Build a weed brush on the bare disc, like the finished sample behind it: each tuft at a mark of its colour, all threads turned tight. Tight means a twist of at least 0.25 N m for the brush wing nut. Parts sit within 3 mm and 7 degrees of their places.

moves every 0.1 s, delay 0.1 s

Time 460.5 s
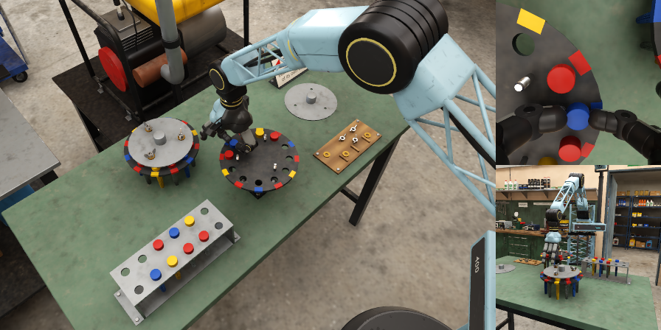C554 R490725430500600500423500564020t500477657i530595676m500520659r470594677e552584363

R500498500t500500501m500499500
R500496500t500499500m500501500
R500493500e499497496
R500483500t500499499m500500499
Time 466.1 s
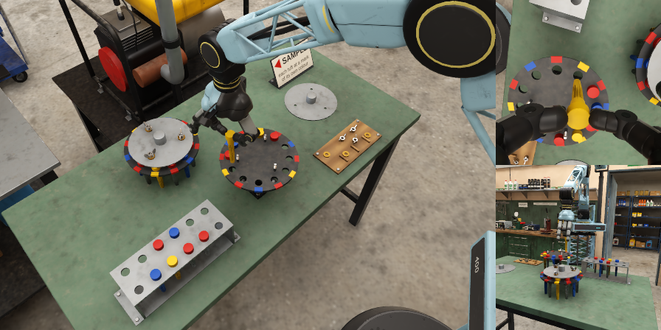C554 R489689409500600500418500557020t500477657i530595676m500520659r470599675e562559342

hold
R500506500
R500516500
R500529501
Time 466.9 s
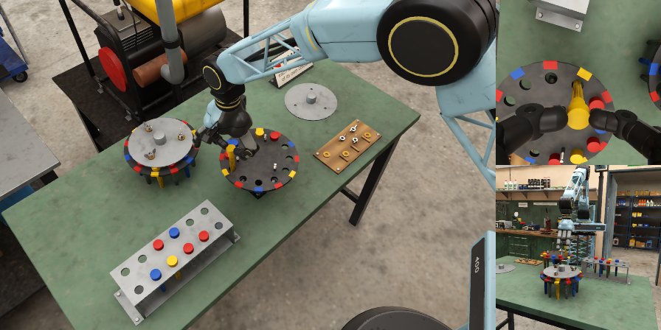C554 R489712409501600500418501557020t500477657i530595676m500520659r470599675e555568347

R501540499
R501531499
R500522499
R500513499
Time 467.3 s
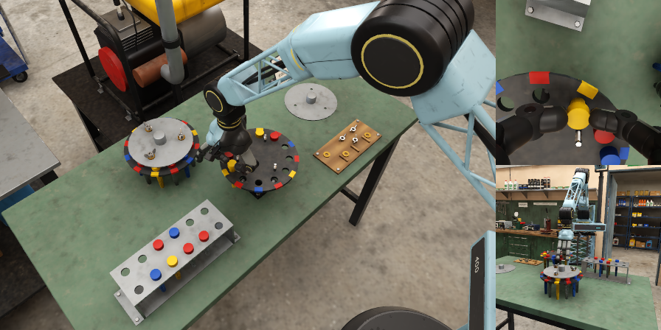C554 R489723408500600500418500557020t500477657i530595676m500520659r470599675e551575351

hold
hold
hold
Rt500503499m500493497
R500499500t500501500m500499500
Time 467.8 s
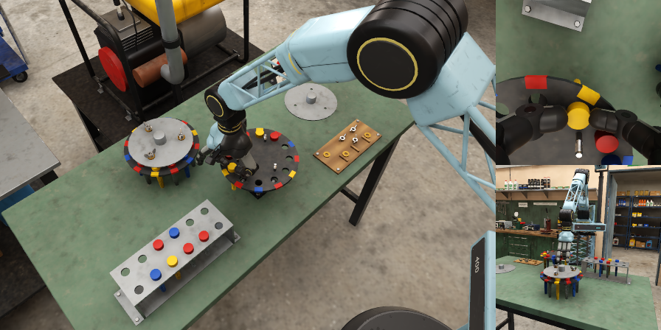C554 R489725408500600500418500557020t500477657i530595676m500520659r470599675e551575351

R500497500t500499500m500501500
R500494500
R500483500t500499499m500500499
R500474497t500498499m500500499
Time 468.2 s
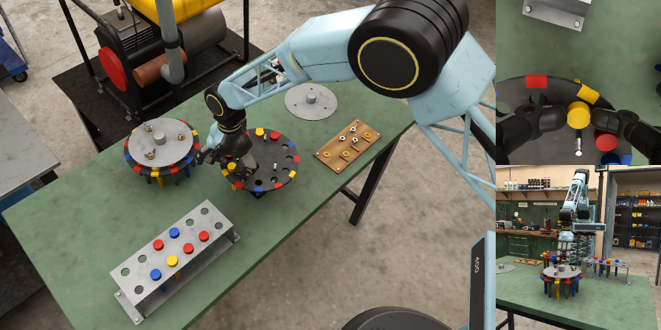C554 R489722408500600500418500557024t500476657i530595676m500522660r470599675e552574350

R496472485500502500500t500494500i500502499m500505499r500502499
R491480470500505500500t500492501i500515491m500507500r500514492
R485493458500506500500t500494501i500517491r500515491
R484504452500507499500t500497501i500517490m500503501r500513491
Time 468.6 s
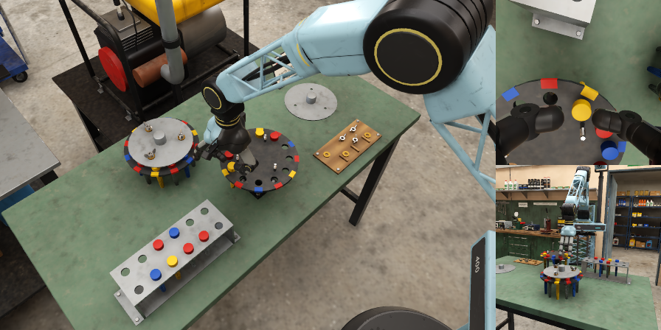C554 R486714401499600500420499560033t500470657i530602673m500527659r470606672e553567342

R484510449499507499500i500516489r500507495
R483510449500507500500i500511491r500513489
R483510449500507500500t500501500i500510492
R483509449500507500500r500510492e486502467
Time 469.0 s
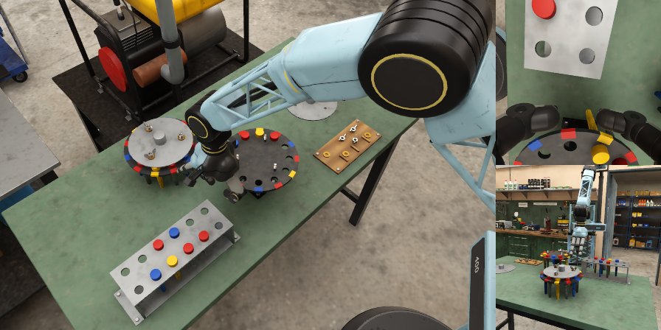C554 R480717380500600500427500568037t500469658i530620661m500529660r470617664e547567330

R484510451500507500500
R485509454500507500500i500501499r500505496
R489507465500505500500r500502498
R493505477499503500500
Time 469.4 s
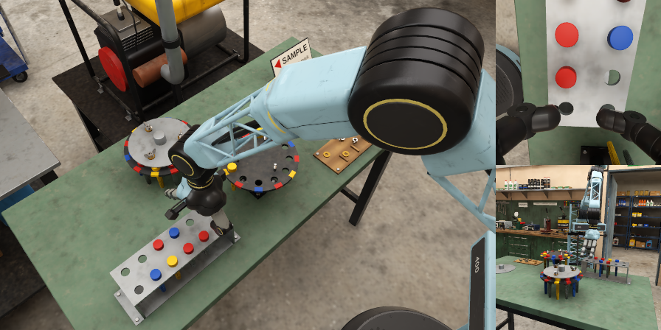C554 R473721361500600500434500575036t500469658i530624657m500529660r470625657e543569319

R497503490r500501499
hold
hold
hold
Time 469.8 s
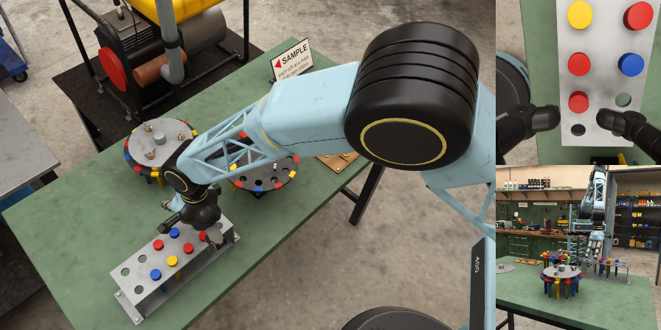C554 R472722357500600500435500576036t500469658i530625657m500529660r470623658e542569318

R500508500
R500517500t500502500m500498500r500501499
R500520500t500505500m500495500
R500516500t500508500m500492500
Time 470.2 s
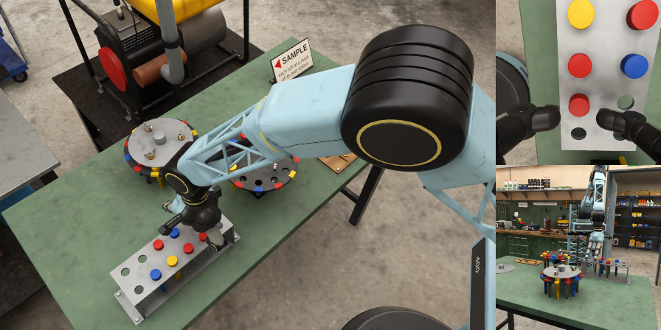C554 R472726357500600500435501576035t500470658i530625657m500528660r470623658e540572319

R501509500t500503500m500497500r500502498
R501505500t500501499i500498501m500497498r500501499
Rt500503498i500494505m500493496r500498502
Rt500507496i500493506m500488494r500494505
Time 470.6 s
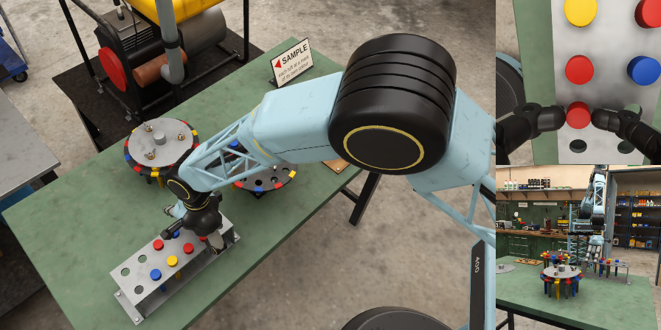C554 R472730357500600500435501576025t500474657i530623658m500523659r470622660e539574319

Rt500507497i500492506r500492507
Rt500508497i500492506m500489496r500491507
R499498500i500492506r500493505
R500495500i500492505m500489496r500495504
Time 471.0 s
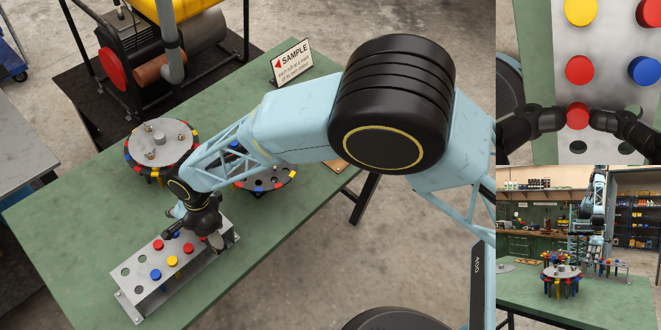C554 R472730357500600500435500576021t500476657i530613666m500520659r470612668e539574319

R500484500t500508497i500492505m500488495
R501472500i500492505r500497502
R500458500500497500500i500492505
R500450500500492500500i500492505
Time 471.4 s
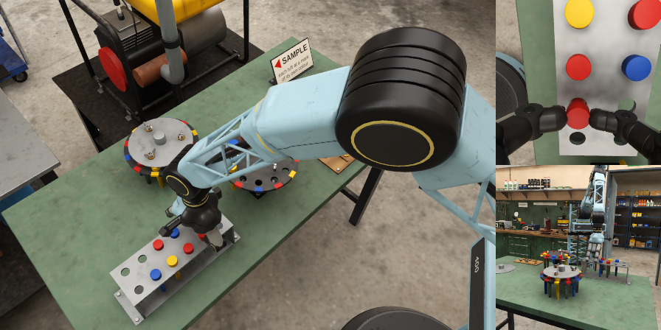C554 R472722357500600500435500576020t500477657i530605671m500520659r470607671e543568318

R500445500500488500500
R502445501500486500500
R504449506500485499500
R508455514500483499500
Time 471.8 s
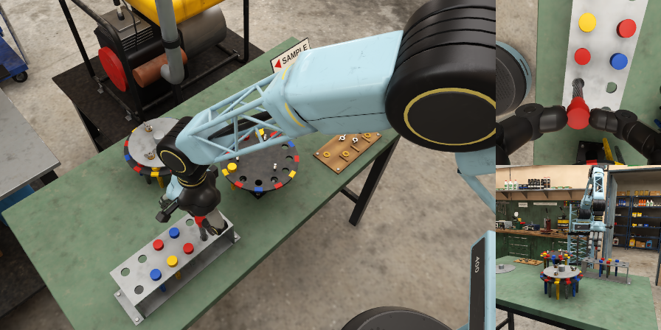C554 R472701357499600500423499564020t500477657i530598675m500520659r470605672e554557317

R515469528500483499500
R521482539500483500500
R525493545500483500500
R526498547500484500500
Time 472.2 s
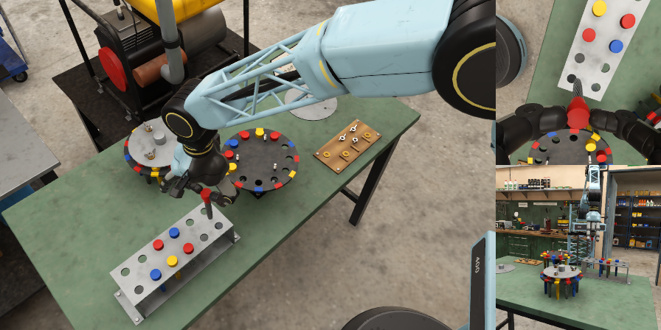C554 R479689369499600500410499543020t500477657i530598675m500520659r470605672e562552325

R527500547500485499500
R527500547500485499500
R526499546500485500500
R524499542500486500500
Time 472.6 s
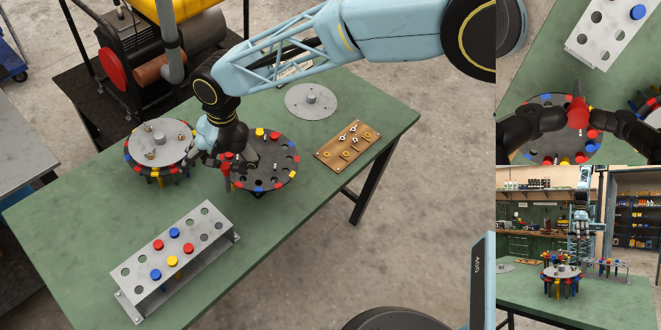C554 R489689388500600500402500522020t500477657i530598675m500520659r470605672e567552336

R519499533500490500500
R512500521500493500500
R505500509
hold
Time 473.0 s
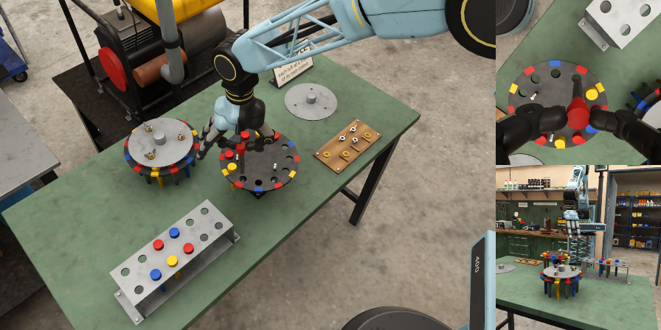C554 R496689400500600499400500508020t500477657i530598675m500520659r470605672e571552342

R500499500
hold
hold
R500510500
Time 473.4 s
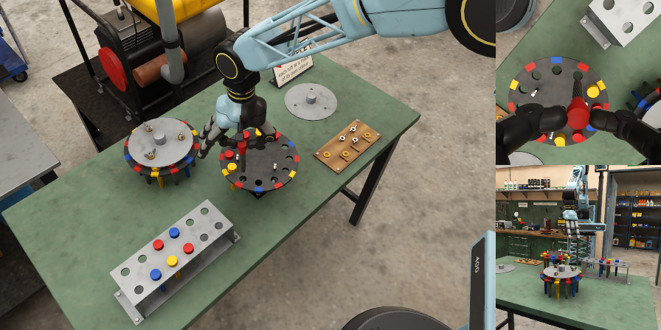C554 R497689400500600500400500508020t500477657i530598675m500520659r470605672e571552341

R500522501
R500536501e484515507
R500543501
R500547499
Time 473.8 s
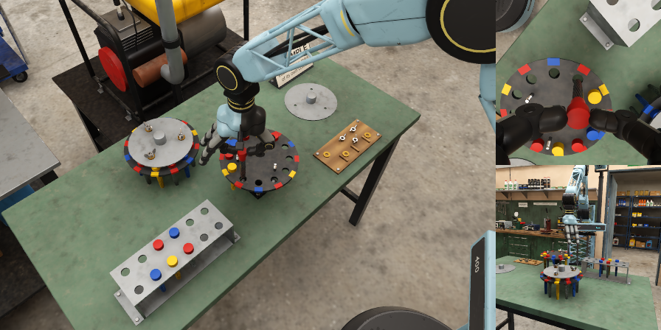C554 R497702400500600500400500509020t500477657i530598675m500520659r470605672e565557344

R500547499
R501543500
R501537499
R501527499
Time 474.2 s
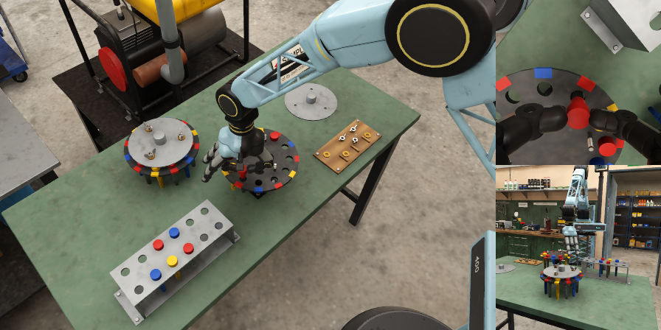C554 R497721400500600500400500508020t500477657i530598675m500520659r470605672e558566350

R500517499
R500508500
hold
hold
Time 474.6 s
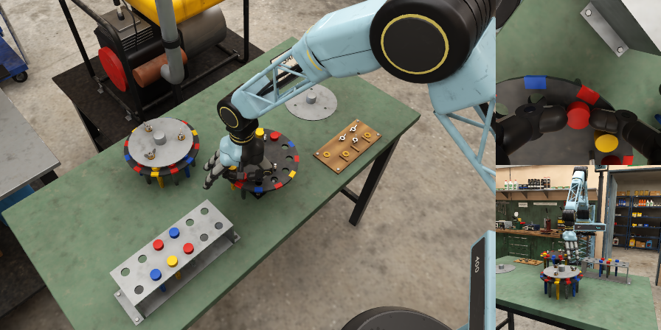C554 R497725400500600500400500508020t500477657i530598675m500520659r470605672e557569351

hold
R500499500500499500500t500504498m500493497r500501499
R500498500t500500499m500499500r500501500
R500497500t500499500m500501500
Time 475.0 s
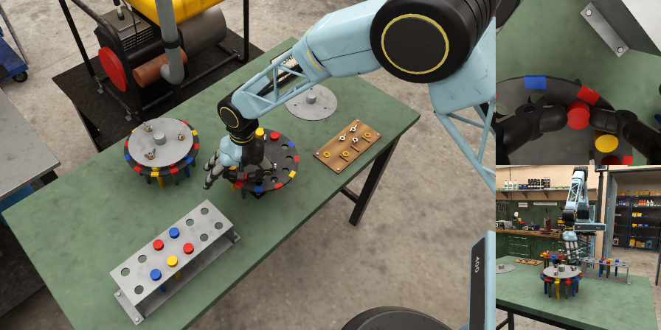C554 R497725400500600500400500507021t500476657i530598675m500521660r470604673e557569351

R501493500t500499500r500502499
R501482500t500499500m500501499
R498471498t500499500r500499501
R486472487t500495500i500509495m500505500r500506496
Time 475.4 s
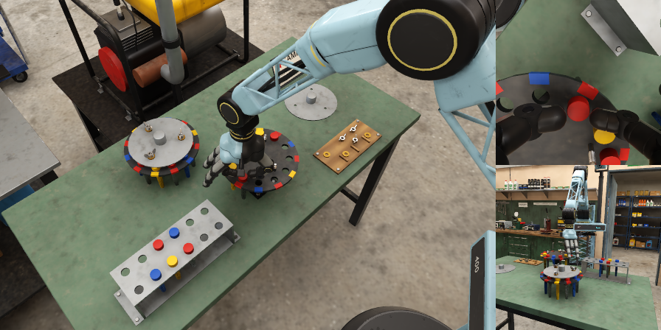C554 R496716400500600500400500508024t500475657i530598675m500522659r470605672e559565349

R473482475500499500500t500494501i500515491m500506501r500509493
R462496465500498499500i500516490r500515489
R459505462500497499500i500514490
R458510461500497500500i500512491r500509493
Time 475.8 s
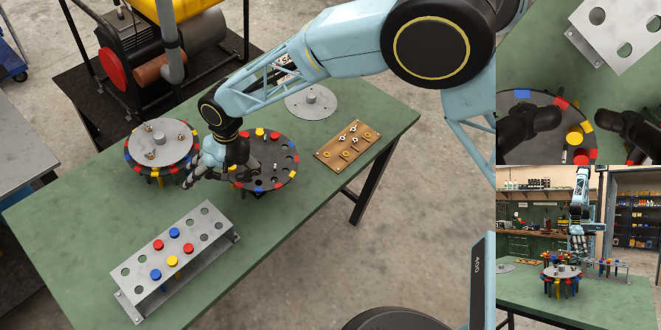C554 R481715386500600500400501505035t500470658i530616664m500528660r470617663e554566341

R458510461i500510492m500501500r500505496
R458510461500498500500i500507494r500505496
R457510461500497500500
R458510461500497501500r500505496
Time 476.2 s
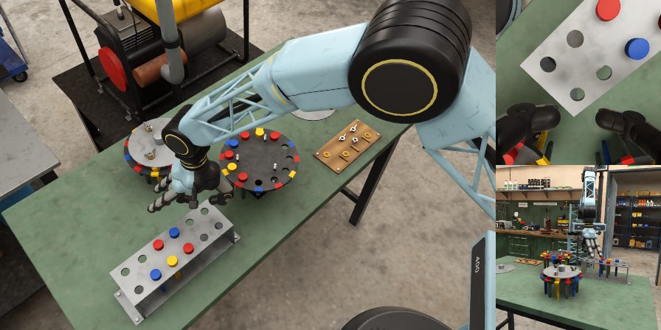C554 R466719372501600500400501502036t500469658i530623659m500528660r470621661e544573334

R461509464500498501500i500503497r500504496
R470506472500498501500r500503497
R481505481
R491502492
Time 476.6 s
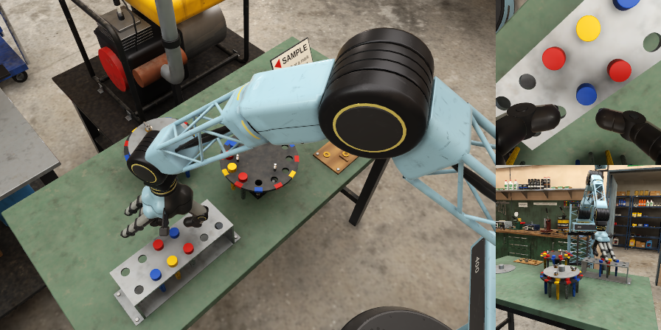C554 R453722360500600500400500499036t500469658i530622659m500528660r470624657e537579328

hold
hold
R500500500
hold
R500504499
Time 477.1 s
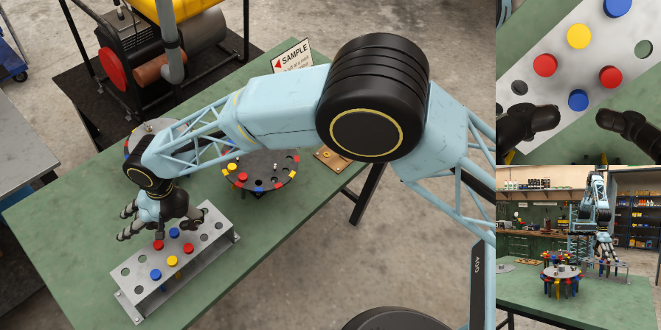C554 R452722360500600500400500499036t500469658i530622659m500528660r470625657e537579328

R500513499
R500519499t500504500i500503498m500497500
R500519500t500507500m500493500
R501513500t500510500m500490500
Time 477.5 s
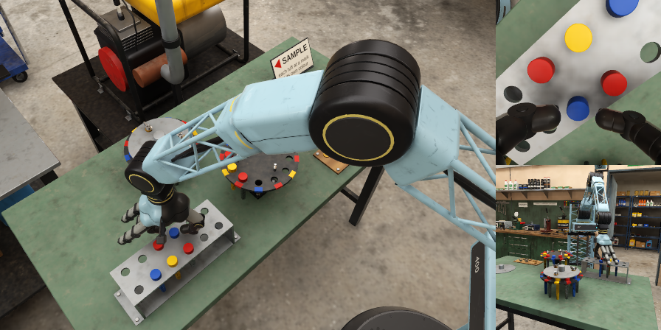C554 R452729360500600500400500499028t500473658i530624658m500525660r470625657e535583329

R501507500t500501499i500500499m500498499r500499501
Rt500503498i500496504m500495497r500495504
Rt500504497i500493506m500491495r500493506
Rt500507497i500492506m500489495r500493506
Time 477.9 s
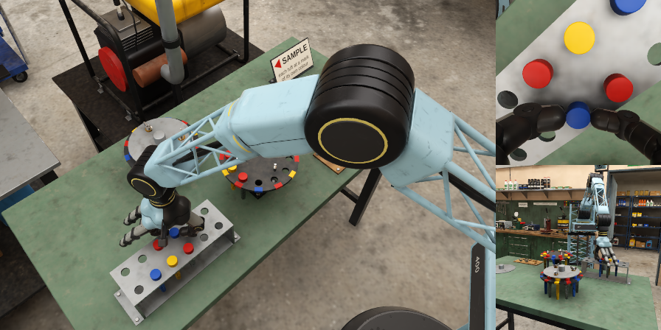C554 R452730360500600500400500499021t500476657i530620661m500521658r470620661e534584329

Ri500492506r500492506
Rt500508497i500492506m500489496r500492506
R500498500i500492505r500492506
R500490500i500492505r500492505
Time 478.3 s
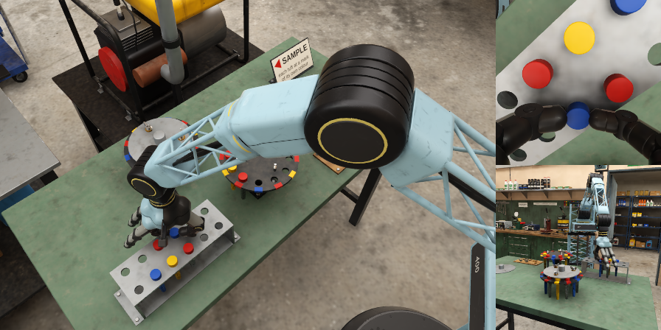C554 R452730360500600500400500499020t500477657i530611667m500521659r470612667e534584329

R500476500t500508497i500492505m500488495r500492505e507487494
R500460500500497500500i500492505r500492505
R501448500500491500500i500492505r500492505
R501442501500486500500i500492504r500493504
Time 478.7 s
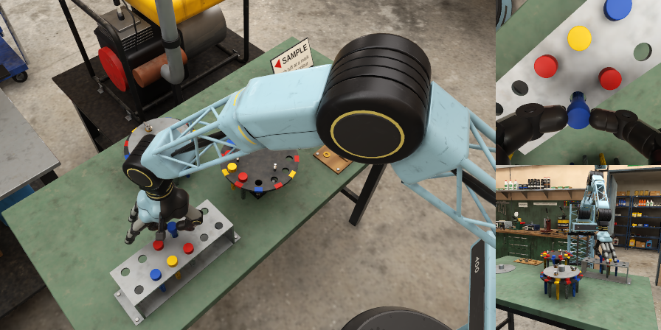C554 R452716359499600500400499494020t500477657i530602673m500521659r470603673e539576327

R501440501500483499500r500496502
R505446504500481499500
R512455509500480499500i500497501r500499500
R524469517500480499500
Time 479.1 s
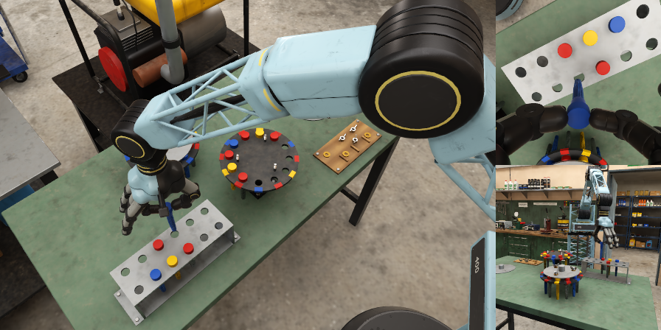C554 R454694361499600500405500468020t500477657i530596676m500521659r470599675e549565328

R535482524500480499500r500498501
R542493529500480499500r500497501
R546497532499480500500
R547499533500481500500
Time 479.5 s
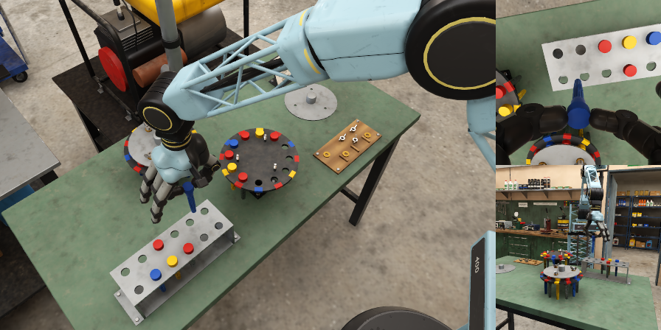C554 R473689373499600500420500440020t500477657i530595676m500521659r470595676e561557335

R548500533500481500500
R548500532500480499500
R548500533500480499500
R547500533500481499500
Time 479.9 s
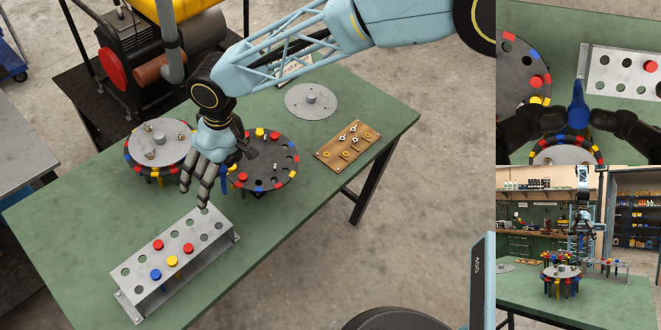C554 R492689386500600500440500420020t500477657i530595676m500521659r470595676e574551343

R546499532500481499500
R539500527500484500500
R529500519500488500500
R517500511500493499500
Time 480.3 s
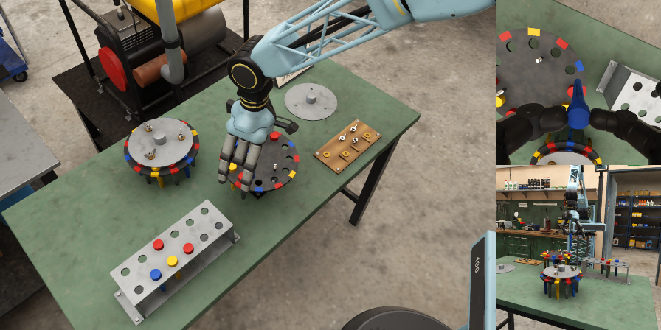C554 R507689396499600500458500409020t500477657i530595676m500521659r470595676e584547348

hold
hold
hold
hold
R500510500
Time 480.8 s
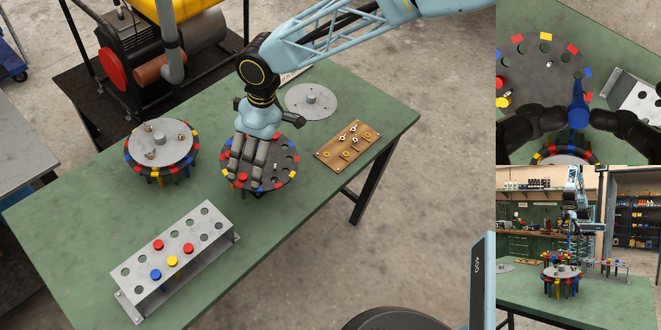C554 R507689397500600500459500409020t500477657i530595676m500521659r470595676e585547349

R499522500
R499536500
R499543500
R500548500e479521513
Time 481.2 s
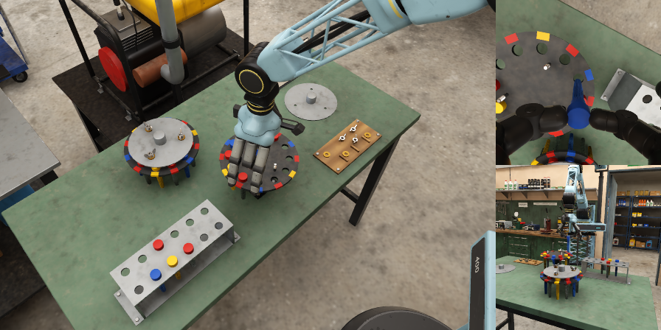C554 R507702397501600500458500409020t500477657i530595676m500521659r470595676e579553353

R500548500e479522513
R501543500e481520512
R501536500e485518511
R501527500e489514508
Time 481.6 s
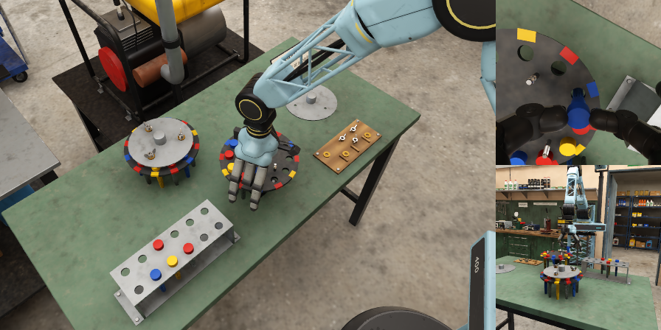C554 R507718397501600500458500409020t500477657i530595676m500521659r470595676e571561359

R501519500e493510506
R500508500e497504502
Re499501501
R500500500
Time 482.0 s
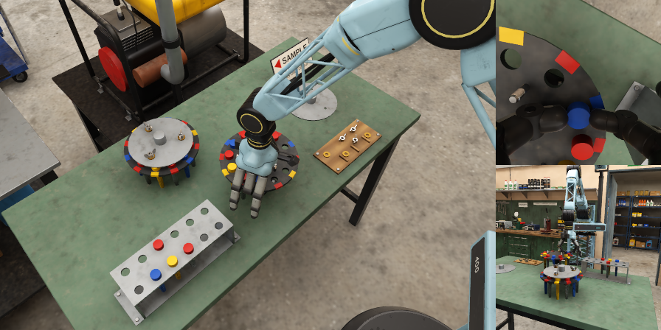C554 R508725397500600500459500409020t500477657i530595676m500521659r470595676e569564360

R500500500
hold
Rt500504498m500493497
R500499500t500499500m500499500
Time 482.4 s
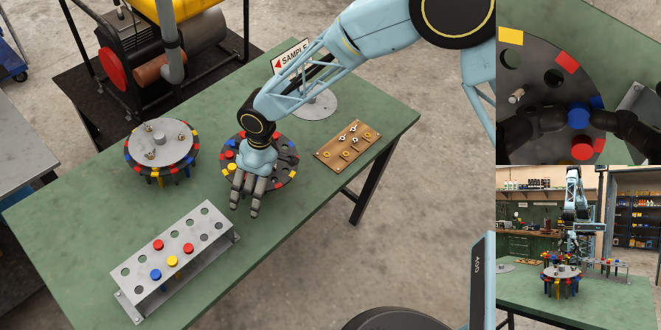C554 R508725397500600500459500409020t500477657i530595676m500521659r470595676e569564360

R500498500m500501500
R500496500t500499500
R500489500t500499500m500501500
R500477500t500499500
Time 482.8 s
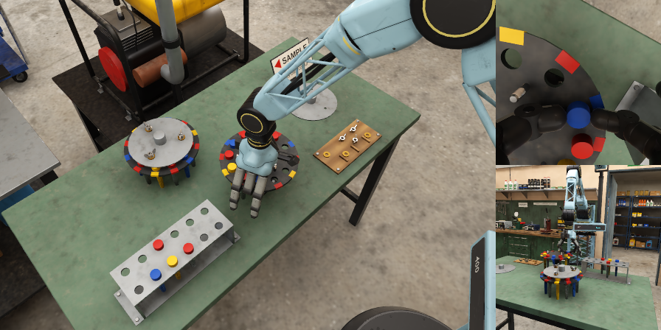C554 R507723397500600500459500409024t500476658i530595676m500523660r470595676e570563360

R495471493500499500500t500495500i500502499m500504499r500502499
R484474482500497500500t500493500i500515492m500507500r500515492
R472485470500495500500i500517491m500506500r500520489
R464497463500493500500t500497500i500517490m500503500r500520488
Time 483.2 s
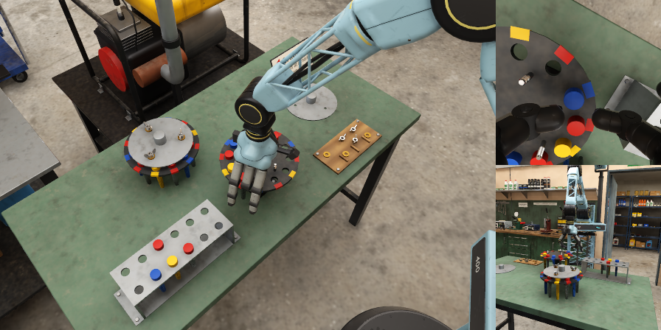C554 R502713391500600500462500408035t500470657i530605671m500528660r470606670e572558354

R463505461500493500500i500515490r500516489
R463508460500493500500i500513490r500511491
R462507460500493500500i500510492e475511482
R462507459500493500500i500506495m500500501r500504496e474512482
